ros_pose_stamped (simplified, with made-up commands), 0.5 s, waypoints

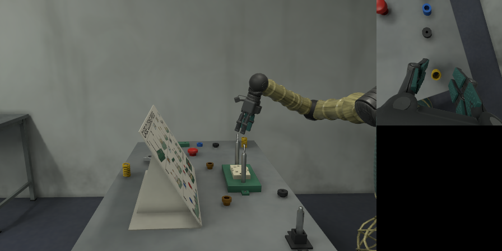R 479 -577 97, 23 -19 -95, -66 -75 -1, 58. Camera 945 785 439, -14 -96 -22, -99 15 -2
pose: {position: {x: 0.4791, y: -0.5767, z: 0.0971}, orientation: {x: 0.924, y: -0.351, z: 0.142, w: 0.050}}
gripper: {position: 0.0578}

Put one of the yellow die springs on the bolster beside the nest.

pose: {position: {x: 0.4824, y: -0.5776, z: 0.0602}, orientation: {x: 0.924, y: -0.351, z: 0.141, w: 0.049}}
